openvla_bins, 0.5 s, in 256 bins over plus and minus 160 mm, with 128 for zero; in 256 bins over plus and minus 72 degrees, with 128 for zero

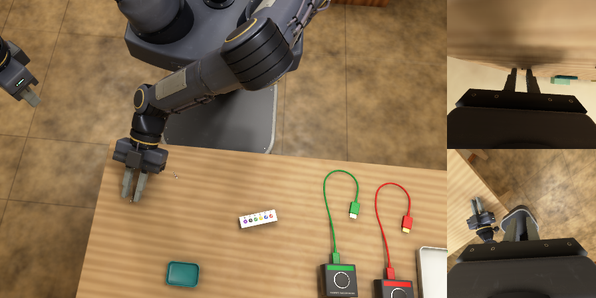R -374 -101 721, 0 35 94, -80 -56 21, 20. L -213 104 876, -27 94 22, 95 30 -11, 20. Camera 1672, 0 -35 -94

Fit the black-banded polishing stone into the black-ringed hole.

128 128 128 128 128 128 47 128 128 128 128 128 128 0
